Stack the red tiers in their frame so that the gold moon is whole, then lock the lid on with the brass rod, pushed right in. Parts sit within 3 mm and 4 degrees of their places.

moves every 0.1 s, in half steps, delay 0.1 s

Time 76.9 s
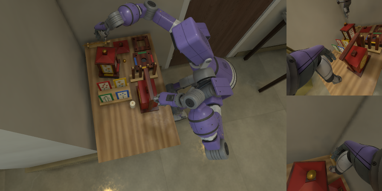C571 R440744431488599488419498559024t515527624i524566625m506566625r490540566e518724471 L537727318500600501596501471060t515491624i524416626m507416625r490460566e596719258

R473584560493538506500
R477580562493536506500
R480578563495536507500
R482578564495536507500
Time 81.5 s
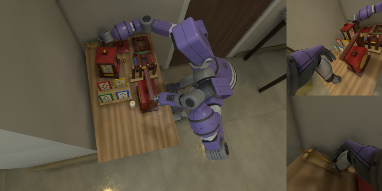C571 R424803468470595494480500598001t515540624i524555625m506556625r490541563e516748468 L537727318500600501596501471060t515491624i524416626m507416625r490460566e596719258

R500444500
R500430500r500500497
R505416498502504496500
R510406496503508493500r500501497
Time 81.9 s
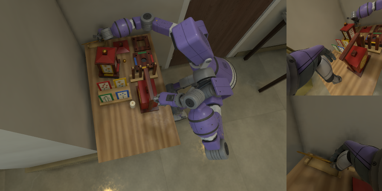C571 R424791468470595494480500598001t515539624i524554626m507555625r490541560e516742469 L537727318500600501596501471060t515491624i524416626m507416625r490460566e596719258

R515396489506512492500
R518394488506516490500
R521390487507518488500t502512496r500501498
R521390485506518485500
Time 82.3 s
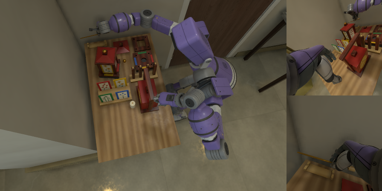C571 R428770466476597500490497599000t515539624i524554626m507555625r490542558e513732464 L537727318500600501596501471060t515491624i524416626m507416625r490460566e596719258

R523390481505518487500e483428452 Le500500500
R522392472502518490500e489426448
R520396456499518497500e495428448
R519410439496516505500e498434452
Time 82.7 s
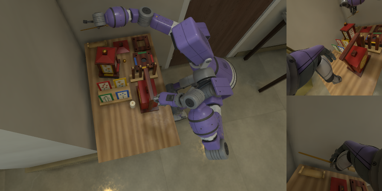C571 R433747462484599505502495600000t516539624i524554626m507555625r490542556e510718454 L537727319500600501596501471060t515491624i524416626m507416625r490460566e596719258

R517424423495512513500e504446465
R514438408492508520500e506454474
R509456404487504525500e506464485
R508472406487502525500e503476488
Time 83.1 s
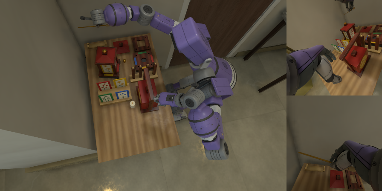C571 R436732445473596502510501599000t516539624i524554626m507555625r490542556e511708449 L537727318500600501596501471060t515491624i524416626m507416625r490460566e596719258

R504486426492500520500e503486493
R501494451494500515500e504488495
R500498474494500508500
hold
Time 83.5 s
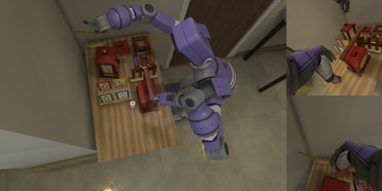C571 R436729431460592496510508599000t516539624i524554626m507555625r490542556e512705448 L537727318500600501596501471060t515491624i524416626m507416625r490460566e596719258

hold
hold
hold
B499501500
B498504500
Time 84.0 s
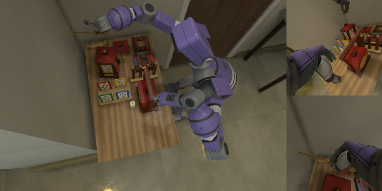C571 R436729430460591495510510599000t516539624i524554626m507555625r490542556e512705448 L537727318500600501596501471060t515491624i524416626m507416625r490460566e596719258

B497507500
B496511500
B494515500
B493519500
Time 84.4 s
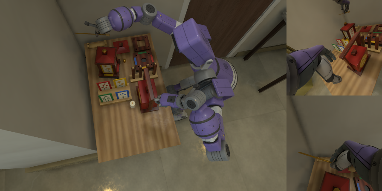C571 R438729428460591495510510599000t516539624i524554626m507555625r490542556e515705444 L539727316500600501596500471060t515491624i524416626m507416625r490460566e598719254

B492522500
B490525500
B489528500
B488531500
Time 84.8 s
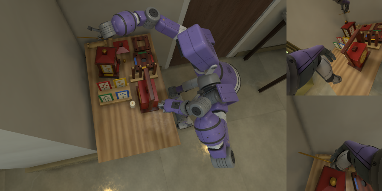C571 R444729419460591495510510599000t516539624i524554626m507555625r490542556e521705435 L545727307500600501596500471060t515491624i524416626m507416625r490460566e604719245

B487533500
B486535500
B485537500
B485539500
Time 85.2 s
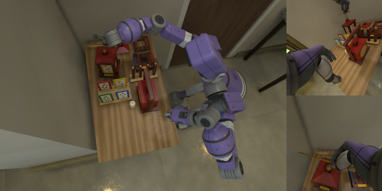C571 R452729407460591495510510599000t516539624i524554626m507555625r490542556e529705422 L553727295500600501596501471060t515491624i524416626m507416625r490460566e613719232

B485540500
B484540500
B484541500
B484541500
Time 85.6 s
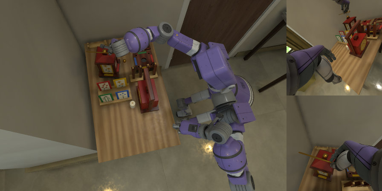C571 R462729392460591495510509599000t516539624i524554626m507555625r490542556e539705407 L563727280500600501596501471060t515491624i524416626m507416625r490460566e623719217

B484541500
B485539500
B486537500
B486536500
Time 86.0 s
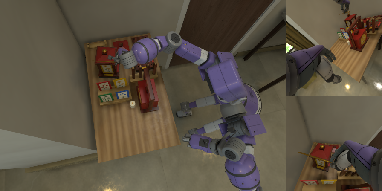C571 R472729376460591495510509599000t516539624i524554626m507555625r490542556e549705392 L573727265500600501596501471060t515491624i524416626m507416625r490460566e633719202

B486534500
B487532500
B488530500
B489527501
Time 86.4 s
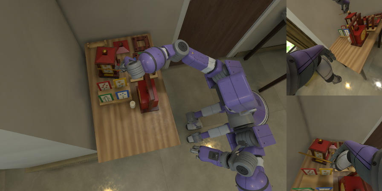C571 R481729364460591495510509599000t516539624i524554626m507555625r490542556e557705380 L582727252500600501596501471060t515491624i524416626m507416625r490460566e641719190

B491524500
B492521500
B493517500
B495513500
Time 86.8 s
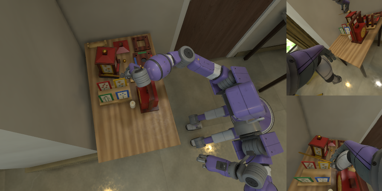C571 R487729355460591495510509599000t516539624i524554626m507555625r490542556e563705372 L588727243500600501596501471060t515491624i524416626m507416625r490460566e646719182

B497510500
B498507500
hold
hold
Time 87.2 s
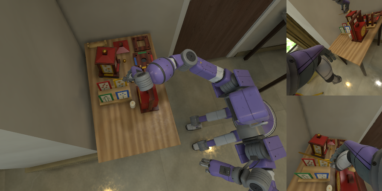C571 R489729352460591495510509599000t516539624i524554626m507555625r490542556e564705369 L590727240500600501596501471060t515491624i524416626m507416625r490460566e648719179

hold
hold
hold
hold
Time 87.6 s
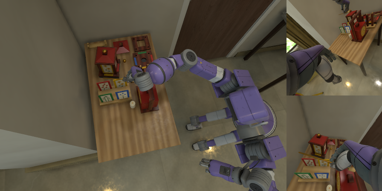C571 R488729352460591495510509599000t516539624i524554626m507555625r490542556e564705369 L589727240500600501596501471060t515491624i524416626m507416625r490460566e648719180

hold
R502504484497502501500
R504508463493506501500e497496481
R509516437488510502500e495490465
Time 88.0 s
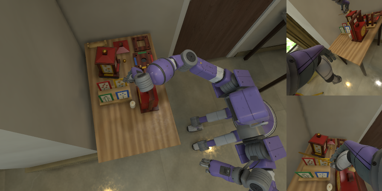C571 R489730348459591494512512599000t516539624i524554626m507555625r490542556e564705367 L590727240500600501596501471060t515491624i524416626m507416625r490460566e648719180

R512522418486512503500e496488457
R517530407486514503500e496490451
R519536402485516505500e493494448
R523542403488518504500e494500446
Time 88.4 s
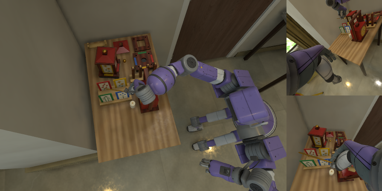C571 R492736330456589489521522595000t516539624i524554626m507555625r490542556e563703358 L590727240500600501596501471060t515491624i524416626m507416625r490460566e648719180

R528550406488518502500e494504446
R531558413493518501500e495508448
R535564419496518500500e496508446
R540572428501518498500
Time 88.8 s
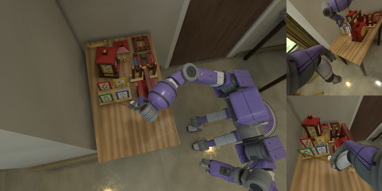C571 R499747312453588491533527590000t516539624i524554626m507555625r490542556e562704346 L590727240500600501596501471060t515491624i524416626m507416625r490460566e648719180

R545578438506516496500
R548584453509516493500
R550588462513516490500e496534451
R548590472515514489500e499534450
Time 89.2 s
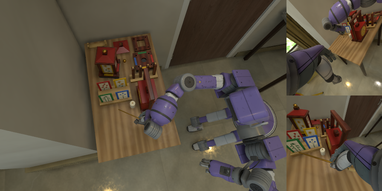C571 R509765302456590502545520587000t516539624i524554626m507555625r490542556e561711336 L590727240500600501596501471060t515491624i524416626m507416625r490460566e648719180

R549592475515514489500
R543590479513514488500
R541588480513512490500
R535582484510510491500e500566468
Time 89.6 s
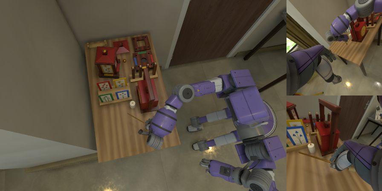C571 R518784298464592516554507584000t516539624i524554626m507555625r490542556e561722327 L590727240500600501596501471060t515491624i524416626m507416625r490460566e648719180

R529578486508508492500t502511496i498494497m499493496r500501499e501572477
R516562492504504495500e501566487
R509546495503502497500e504550491
R503524499e502526494
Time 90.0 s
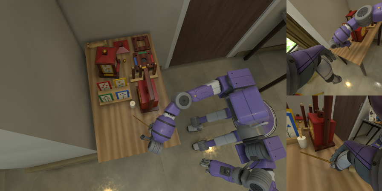C571 R523797296468592521558501582000t516539624i523553624m506554624r490543555e561735323 L590727240500600501596501471060t515491624i524416626m507416625r490460566e648719180

hold
R500500500t500508497i499498499m500496498
Rt499506499i500499500
Rt499506498
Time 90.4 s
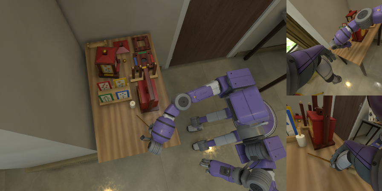C571 R523798296468592521558501582000t517540624i523552624m506554624r490543555e561737323 L590727240500600501596501471060t515491624i524416626m507416625r490460566e648719180

hold
hold
R500502500504496502500
R500506500509492504500
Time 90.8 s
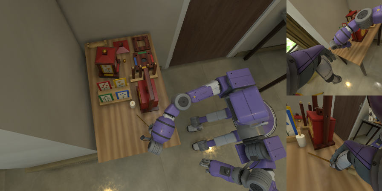C571 R523798296468592522557501582000t517540624i524552624m507554624r490543555e561737323 L590727240500600501596501471060t515491624i524416626m507416625r490460566e648719180

R503512499515486506500
R503516497520482508500t498507498
R503520497521480511500
R503522497523478512500
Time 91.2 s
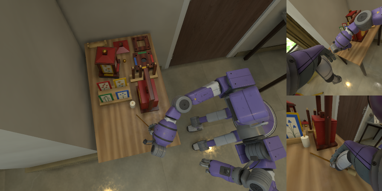C571 R523801296459587529547493588000t517540624i524552625m506554624r490543555e563739319 L590727240500600501596501471060t515491624i524416626m507416625r490460566e648719180

R503522499521480511500
R504522500518482509500
R502522501513488510500
R502520501508492508500
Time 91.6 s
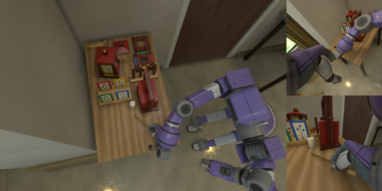C571 R523806296449579534537484592000t517540624i524552625m506554624r490543555e565742315 L590727240500600501596501471060t515491624i524416626m507416625r490460566e648719180

R501512498505496504500
R500504500
Rt497507498i500499500
hold
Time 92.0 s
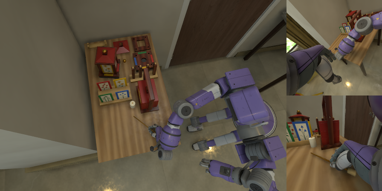C571 R523807296447577535535483592000t517540624i524552625m506554624r490543555e566744314 L590727240500600501596501471060t515491624i524416626m507416625r490460566e648719180

R500500500
Lt500502500i500496500m500498500r500500501
Lt500508501i499490501m499493501r500502513
Lt500516500i498486500m498485500r498489539
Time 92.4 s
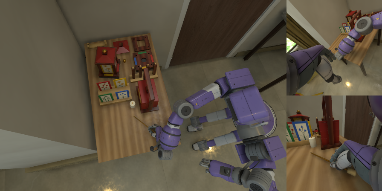C571 R523807296447577535535483592000t516540624i524552625m506554624r490543555e566744314 L590727240500600501596501471066t515494624i524412626m507414626r490461569e648719180

Lt500518499i498483498m498481500r497453554
Lt500513498i498488498m498484499r497435542
Lr499450518
Lr501471500
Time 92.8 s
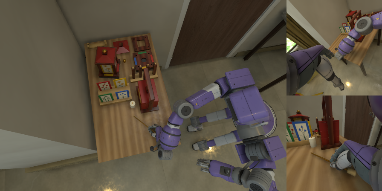C571 R523807296447577535535483592000t516540624i524552625m506554624r490543555e566744315 L590727240500600501596501471096t515511623i521394624m504394625r487404624e648719180

Lr501489498
Rt497505498m499497499 Lt500493501i500503501m500503500r500499499
Rt499502500i500499500m500499500 Lt500487501i500508501m500509500r500509499
Rt500499500i500501500m500501500 Lt500484501i500511501m500512500r500511500
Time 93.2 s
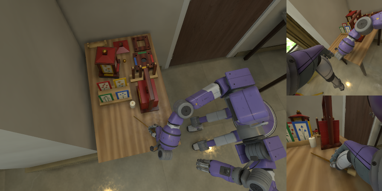C571 R523807296447577535535483592000t516540625i524552625m506554625r490543555e566744315 L590727240500600501596501471093t515506624i521398625m504397625r488399622e648719180

Rt500499500i500502500 Lt500487500i500513500m500512500r500511500
Rt500498500i500503500m500502500 Lt500487500i500511500m500512500r500512500
Rt500498500i500504500m500503500 Lt500486500i500511500m500512500r500511500
Rt500494500i500507500m500507500r500499502 Lt500483500i500512500m500512500r500511500
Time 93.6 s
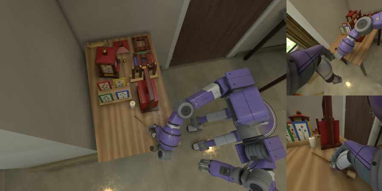C571 R523807296447577535535483592003t516537625i524555625m506556625r490543555e566744315 L590727240500600501596501471061t515489624i521413625m504412625r488414622e648719180

Rt499490499i500511500m500511500r500499505 Lt500487500i500512500m500512500r500512500
Rm500508501r500499505 Li500512500m500512500r500512500
Rt499494500i500506501m500505501r500499505 Lt500499500i500511500m500512500r500507500
Rr500499505 Lt500499500i500505500m500505500r500505500
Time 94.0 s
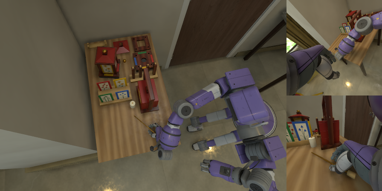C571 R523807296447577535535483592022t516529624i524565625m506566625r490542560e566744315 L590727240500600501596501471034t515476624i521428626m504427625r488427622e648719180

Rr500499505 Lt500502500i500501500m500499500r500503500
Rr500499504 Lt501494499i500503499m500501500
Lt500499500i500502500
Rt499498500 Lt500496499i500503499m500502499
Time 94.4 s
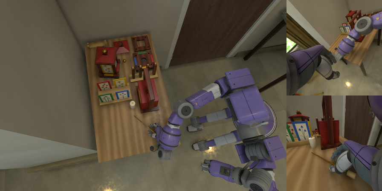C571 R523807296447577535535483592023t516528624i524566626m506566625r490540566e566744315 L590727240500600501596501471028t515474624i521431625m504429625r488430622e648719180

Lt501491498i500506499m500503499
R500498500 Lt500501500i500499500m500501500
R500482500 Li500498501
R500464500
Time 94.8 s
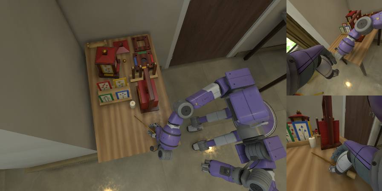C571 R523806296447577535535483592024t515527624i524566626m506566625r490540566e565743315 L590727240500600501596501471025t515472624i521432625m504431625r488430622e648719180

R501452503t500501500e492456508
R502452505498496499500t500501500e490448513
R505456513495490496500e484448539
R510456523492484494500 L497502501
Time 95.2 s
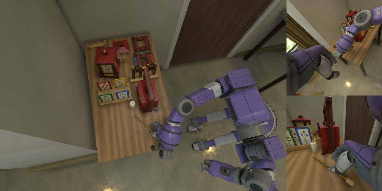C571 R524796297447578532532484593024t515527624i524566626m506566625r490540566e563733319 L590727240500600501596501471028t515475624i521431626m504431625r488430622e648719180

R516454535488476493500 L486510503500494500500
R522452541484470491500 L472522506501486498500
R523452544483468489500e491430596 L453538509501476498500
R522452546483466489500e503420592 L437550511501468498500
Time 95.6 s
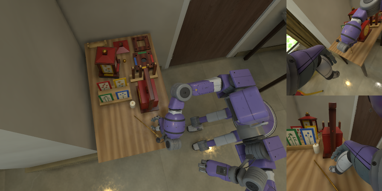C571 R528786304447584512512493599024t515527624i524566626m506566625r490540566e559719338 L584731241501600502598500481029t515475624i521431626m504431625r488430622e644719180

R520456545486468488500e514422588 L429556514503464499500
R523456544486468486500e519436590 L430558519503460499500
R523458544486468486500 L433562522503460499500
R520458545486466486500 L435560525502460501500
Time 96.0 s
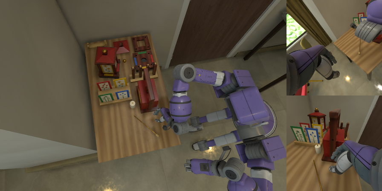C571 R533777313454588491487504599024t515527624i524566626m506566625r490540566e562705357 L570743244501600504600498507029t515475624i521431626m504431625r488430622e631719183

R519458549489466485500 L440560529500460500500
R519458549491466485500 L447558534500460500500
R517460548491466485500e543510617 L455556540500460500500
R517460553490466487500e546532619 L462556545502458501500
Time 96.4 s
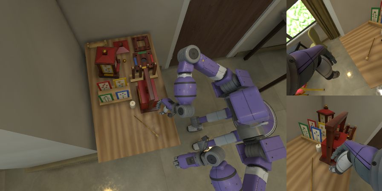C571 R537769322468591474464514592024t515527624i524566626m506566625r490540566e570703381 L558755251501600505593497536029t515475624i521431626m504431625r488430622e615720191

R515462558492466488500e553542613 L469552550499460502500
R513460562494462489500e562548608 L470554552499460502500e423502566
R511466567497462492500e567558599 L474552552500460500500e431488569
R509468577498462495500e578562595 L474552552500460500500e436480575
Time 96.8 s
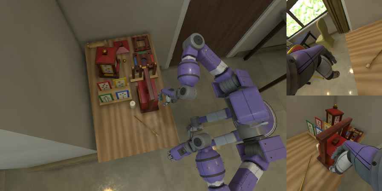C571 R540761334483592463443521579024t515527624i524566626m506566625r490540566e582713404 L552766261499600505579498561029t515475624i521431626m504431625r488430622e599720204

R513470590503464497500e584560584 L474550552500460500500e445474581
R515468599510464497500e590554571 L474552552502460501500e448474585
R522470600516466498500e583548556 L475550550502460501500e457478584
R524468601520466498500 L474548548500460500500e459496585
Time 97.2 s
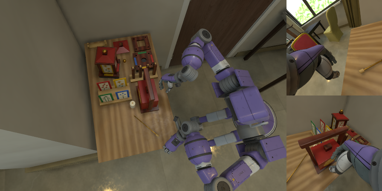C571 R544754354494594465425518563024t515527624i524566626m506566625r490540566e599724419 L546777272498600505559497581029t515475624i521431626m504431625r488430622e588715221

R525468601522466498500 L473550549500460500500e461516585
R526468599522468498500 L476554548500462500500
R527470598524470499500 L477562547500464500500
R527468598525470502500 L476564542499468502500
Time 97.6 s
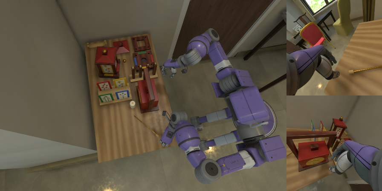C571 R549748376501598480412510547024t515527624i524566626m506566625r490540566e614731426 L541789282497600504534497594029t515475624i521431626m504431625r488430622e580722238

R527470591524472504500e562520513 L481558531501478503500e488534539
R527474582523474503500e559512509 L489542517502488501500e492530531
R522478563518480503500 L494524508
R514484545514486503500
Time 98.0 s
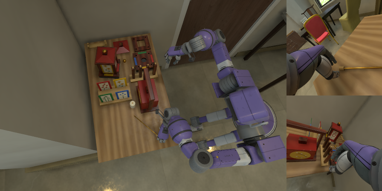C571 R554742393500600495405502531024t515527624i524566626m506566625r490540566e626735428 L538798286496600504523497597029t515475624i521431626m504431625r488430622e578729246

R506494522
hold
R500500500
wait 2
Rt500495500i500506500m500506500
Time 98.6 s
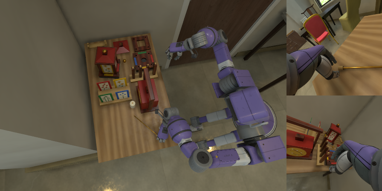C571 R555741396499600499404500529024t515527624i524566626m506566625r490540566e628736428 L538798287496600504523497597029t515475624i521431626m504431625r488430622e578729245

Rt500489500i500511500m500511500
Rt500484500i500516500m500516500
Rt500486500i500514500m500514500
hold
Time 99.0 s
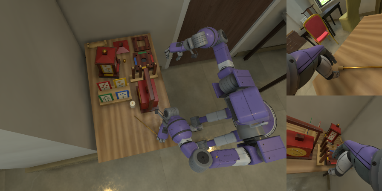C571 R555741396499600499404500529053t515513624i524581626m506581625r490540566e628736428 L538798287496600504524497597029t515475624i521431626m504431625r488430622e578729245

hold
Rm500501500
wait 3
Rt505502501i500504500m500501500
Rt531518499i501519497m500512501r500499507
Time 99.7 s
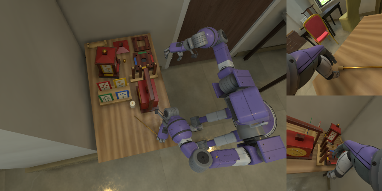C571 R555741396499600499404500529061t515510625i524585626m506585625r490540566e628736428 L538798287496600504524497597029t515475624i521431626m504431625r488430622e578729245

Rt551542486i502534491m499536498r499508534
Rt550564468i502545480m498555486r495549553
Rt521573455i502538477m498550481r493594533
Rt490560460i501524481m499530483r494597499
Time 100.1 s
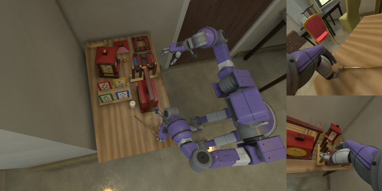C571 R555741396499600499404500529050t575569598i526631609m505637616r487582621e628736428 L538798287496600504524497597029t515475624i521431626m504431625r488430622e578729245

Rt481535475i501512489m499512490r496562477
Rt487513492i499501499m500502498
Rt497494505i493478518m499478513r500498501
Rt496478513i489445529m499430516r502452520
